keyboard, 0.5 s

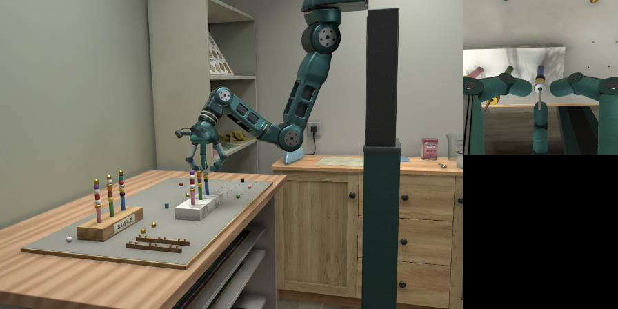R -92 279 1412, -1 100 0, 76 0 65, 26, tips 0 -21 137, 19 11 136, -18 11 137. Base. Camera 405, 0 16 99, 100 3 0

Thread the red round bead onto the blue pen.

> a14 r32 w35
